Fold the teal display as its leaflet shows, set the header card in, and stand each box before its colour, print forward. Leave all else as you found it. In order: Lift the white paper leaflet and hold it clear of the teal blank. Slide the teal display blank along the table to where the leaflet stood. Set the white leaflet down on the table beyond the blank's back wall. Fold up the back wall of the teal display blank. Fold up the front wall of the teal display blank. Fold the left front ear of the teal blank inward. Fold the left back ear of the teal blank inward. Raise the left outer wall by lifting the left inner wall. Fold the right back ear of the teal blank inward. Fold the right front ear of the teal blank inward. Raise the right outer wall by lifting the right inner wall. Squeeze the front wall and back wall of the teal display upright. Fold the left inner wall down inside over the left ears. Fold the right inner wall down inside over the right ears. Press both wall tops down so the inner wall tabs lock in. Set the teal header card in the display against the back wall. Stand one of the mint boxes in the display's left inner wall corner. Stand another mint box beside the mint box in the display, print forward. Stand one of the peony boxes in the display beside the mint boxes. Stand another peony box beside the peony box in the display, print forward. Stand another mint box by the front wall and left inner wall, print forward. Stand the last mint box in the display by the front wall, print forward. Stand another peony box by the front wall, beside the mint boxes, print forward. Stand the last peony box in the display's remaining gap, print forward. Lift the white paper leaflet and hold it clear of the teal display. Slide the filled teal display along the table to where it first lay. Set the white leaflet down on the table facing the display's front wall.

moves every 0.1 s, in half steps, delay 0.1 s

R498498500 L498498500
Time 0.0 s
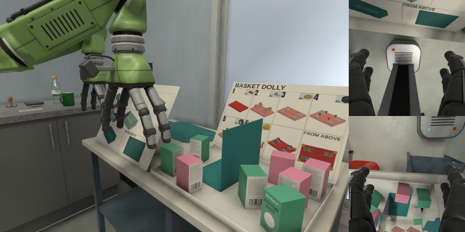C513 R479529346500600500424500565126t518426647i518574647m482574647r482426647e408492332 L435531417500600500576500435126t518574647i518426647m482426647r482574647e361485402

E510502
E536506
E568512
E592516
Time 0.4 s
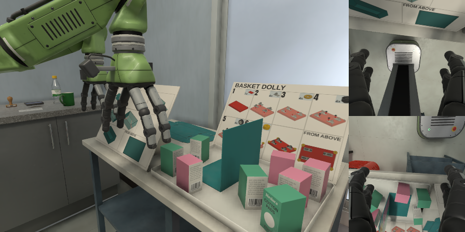C513 R479529346500600500424500565126t518426647i518574647m482574647r482426647e408492332 L435531417500600500576500435126t518574647i518426647m482426647r482574647e361485402

E598517
E583514
E552509
hold
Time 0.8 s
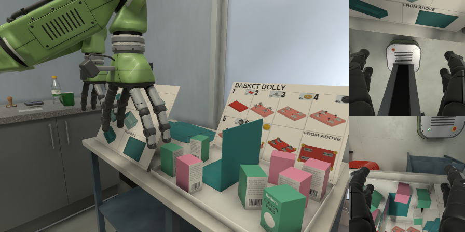C513 R479529346500600500424500565126t518426647i518574647m482574647r482426647e408492332 L435531417500600500576500435126t518574647i518426647m482426647r482574647e361485402

hold
hold
hold
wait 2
L504488507500490497500t500497500i500504500m500504500r500496500
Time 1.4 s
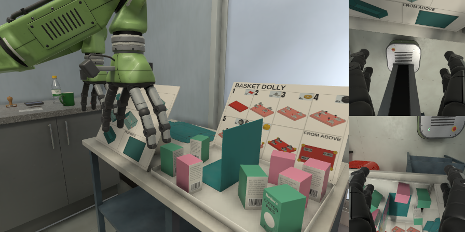C513 R479529346500600500424500565126t518426647i518574647m482574647r482426647e408492332 L435531417500600500576500435126t518574647i518426647m482426647r482574647e361485402

L512476517498478493500t500491500i500509500m500509500r500491500
L521462528498466490500t500488500i500512500m500512500r500488500
L528452534497458489500t500490500i500511500m500511500r500489500
L531448537494452489500t500493500i500511500m500511500r500489500
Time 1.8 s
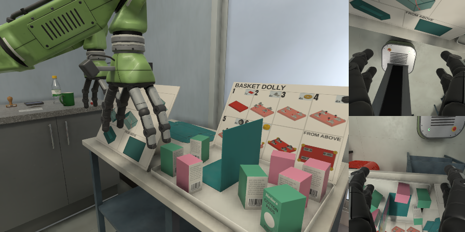C513 R479529346500600500424500565126t518426647i518574647m482574647r482426647e408492332 L439525422506600499587495451110t518563647i518437647m482437647r482563647e365483404

L528450537493452490500t500494500i500511500m500511500r500489500
L530450539490452490500t500495500i500511500m500511500r500489500
L530452539487454493500t500494500i500511500m500511500r500489500
L530456539486454498500t500493500i500511500m500511500r500489500
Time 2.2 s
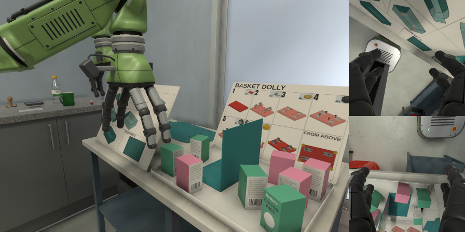C513 R479529346500600500424500565126t518426647i518574647m482574647r482426647e408492332 L446514430513599496598486486089t518555647i518450647m482450647r482550647e372480409

L531460540483454501500t500492500i500511500m500511500r500489500
L530462541480454503500t500491500i500505500m500505500r500495500
L530464541479454508500t500491500i500505500m500505500r500495500e544454541
L530468541478456509500t500491500e542446542
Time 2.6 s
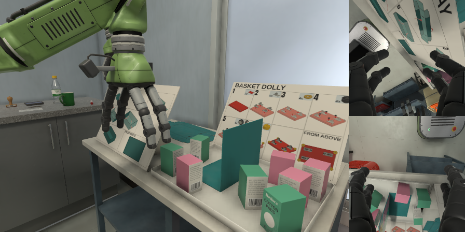C513 R479529346500600500424500565126t518426647i518574647m482574647r482426647e408492332 L454506439514598487597489523068t518545647i518461647m482461647r482539647e382472418

L530474541479458511500t500499499i500505499m500505499r500495499e543450545
L531484543478460515500t500490498i500519496m500519496r500481496
L534494546475460518500t500499500i500501500m500501500r500499500
L537508548474462522500t500498501i500495501m500495501r500505501
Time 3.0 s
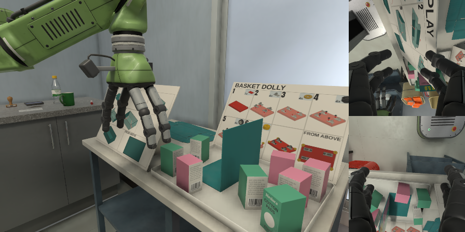C513 R479528346500600500424500565126t518426647i518574647m482574647r482426647e408492332 L461501448510596473584506553047t518535646i518473645m482473645r482527645e393461429

L536518547477468525500t500501501
L528516537481476520500
L519512526486482515500
L507506512493490507500
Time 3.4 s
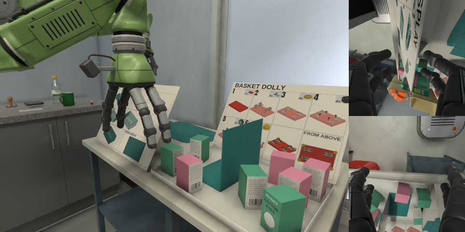C513 R480529346500600500424500565126t518426647i518574647m482574647r482426647e408492332 L468505457500591458568531567056t518536647i518464647m482464647r482536647e405448441

hold
hold
hold
L496500499501500499500
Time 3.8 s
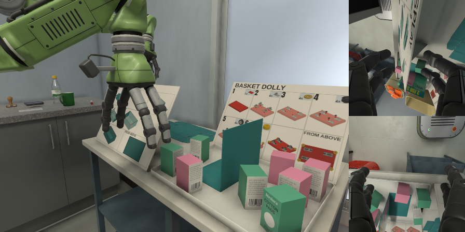C513 R479528345500600500424500565126t518426647i518574647m482574647r482426647e408492331 L469505458500590456565533568056t518536647i518464647m482464647r482536647e405447442

hold
L496506499t500495500i500505500m500505500r500495500
L493516496
L491524495t500495500i500505500m500505500r500495500
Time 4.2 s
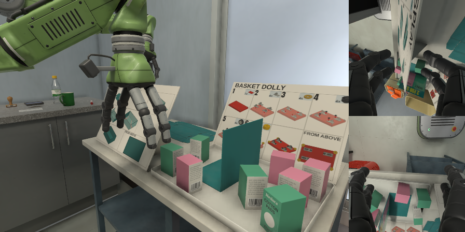C513 R480529346500600500424500565126t518426647i518574647m482574647r482426647e408492331 L469506458500590456565533568051t518534647i518466647m482466647r482534647e405449441

L490528493t500494500i500505500m500505500r500495500
L490528493t500494500i500505500m500505500r500495500
L491528495t500494500i500505500m500505500r500495500
L491526495501500499500t500494500i500505500m500505500r500495500
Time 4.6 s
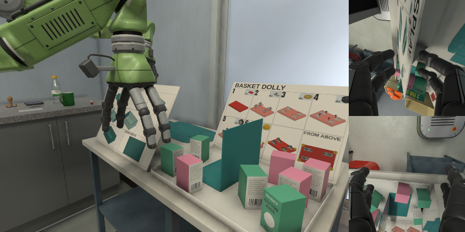C513 R479529346500600500424500565126t518426647i518574647m482574647r482426647e408492332 L468513457500590457565533568038t518526647i518472647m482472647r482528647e404453441

L491524495t500494500i500505500m500505500r500495500
L491520497t500494500i500505500m500505500r500495500
L494510497t500494500i500505500m500505500r500495500
L496502499t500494500i500505500m500505500r500495500
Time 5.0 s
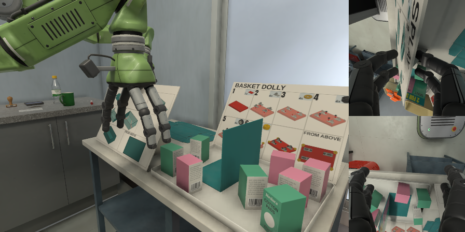C513 R479529346500600500424500565126t518426647i518574647m482574647r482426647e408492332 L467518456500590457565532569025t518519647i518478647m482478647r482522647e402457440

Lt500494500i500505500m500505500r500495500
Lt500494500i500505500m500505500r500495500
Lt500494500i500505500m500505500r500495500
Lt500494500i500505500m500505500r500495500
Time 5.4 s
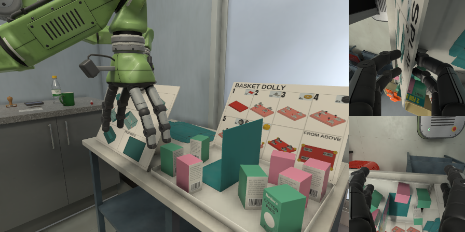C513 R479529346500600500424500565126t518426647i518574647m482574647r482426647e408492332 L467518456501590457565532569011t518511647i518484647m482484647r482516647e402457440

Lt500494500i500505500m500505500r500495500
Li500505500m500505500r500495500
Lt500499500i500505500m500505500r500495500
Lt500500499i500501500m500501500r500495500
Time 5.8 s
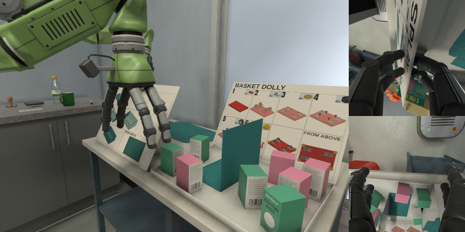C513 R479529346500600500424500565126t518426647i518574647m482574647r482426647e408492332 L467518456501590457565532569001t518506648i518489647m482489647r482510647e402457440

Lr500494500
Lt500489495i500513494m500513494r500489494
L494498497t500481491i500524488m500524488r500479488
Lt500476486i500532480m500532480r500472480
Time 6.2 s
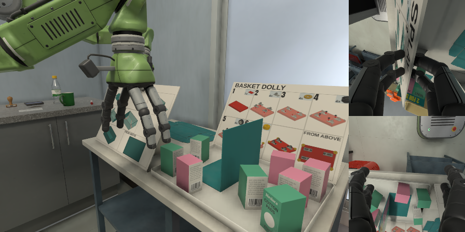C513 R479529346500600500424500565126t518426647i518574647m482574647r482426647e408492332 L467518456500590457565532569000t518505647i518491647m482491646r482506646e402457440

Li500531481m500531481r500472482
Lm500530482
hold
hold
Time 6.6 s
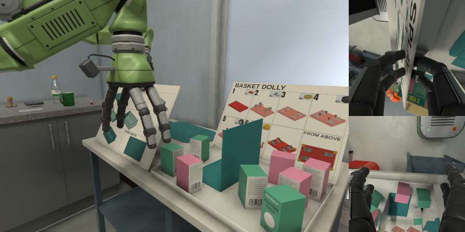C513 R479529346500600500424500565126t518426647i518574647m482574647r482426647e408492332 L466518456500590457565532568000t518504646i518491646m482492646r482505646e402457440

L494494500
L496490502
L497486503
L497484503
L496484502
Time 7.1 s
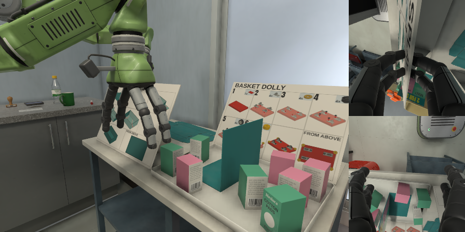C513 R479529346500600500424500565126t518426647i518574647m482574647r482426647e408492331 L466516457501590457565532569000t518504646i518491646m482492646r482505646e402456440

L496484502
L497486500
hold
hold
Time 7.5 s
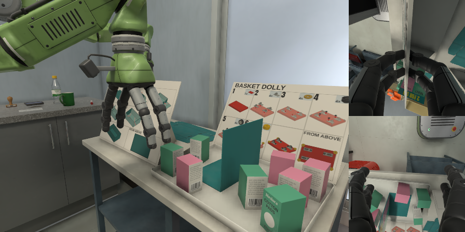C513 R479529346500600500424500565126t518426647i518574647m482574647r482426647e408492332 L466514457501590457565532569000t518504646i518491646m482492646r482505645e402456440

L496498499
hold
hold
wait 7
R493498507501490499500t500503500i500498500m500498500r500502500 L492476500501498501500
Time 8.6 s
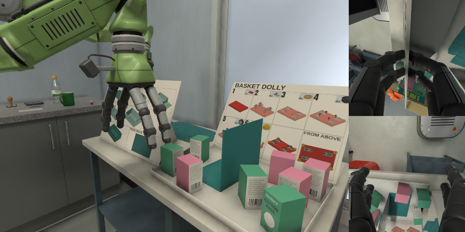C513 R479529346500600500424500565126t518426647i518574647m482574647r482426647e408492332 L466514457501590457565532569000t518504646i518491646m482492646r482505645e402456440

R491498519503478497500t500508500i500492500m500492500r500508500 L486456503501494501500
R489496523503472497500t500512500i500488500m500488500r500512500 L478452512500488500500
R488496524503470497500t500510500i500489500m500489500r500511500e494492495 L470458521500480500500
R484494534503458494500t500507499i500490499m500490499r500510499e493496493 L466472531501472501500
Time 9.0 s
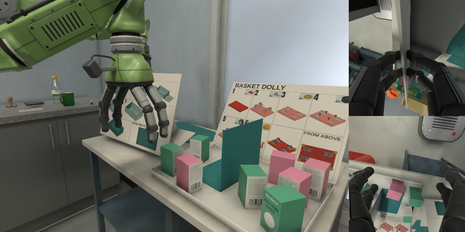C513 R478528350501600502413500549107t518438647i518562647m482562647r482438647e406491331 L463505460505591458558532575000t518504646i518491646m482492646r482505645e398457440

R480492547504446493500t500505500i500496500m500496500r500504500e493504490 L464486538501466501500
R481492553503442491500t500505500i500496500m500496500r500504500 L463494542501462501500
R481492553503440491500t500501500i500498500m500498500 L463496542500462500500t500479488i500532481r500474484
R479494552503440491500t500503501i500485500m500485500r500515500 L465496541500462500500
